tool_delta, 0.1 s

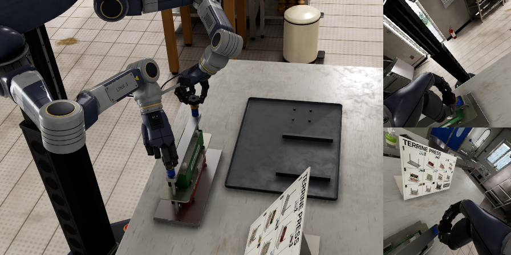R -148 910 974, 1 100 0, 26 0 -97, 28, tips 17 24 124, 24 67 126, 6 68 126, -10 43 56, -22 42 51. L -79 910 1230, 0 100 0, 97 0 -24, 28, tips 14 -26 124, 24 -68 125, 5 -69 125, -10 -43 56, -22 -42 51. Base. Camera 1151, -6 64 77, 100 10 0

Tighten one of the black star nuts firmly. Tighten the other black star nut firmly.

R498499499500499499503t500498500i499502500m500502500r500500500l501499501 L499500501500501500503t500502500i500498500m500498500r500500500l500500500 B500500500
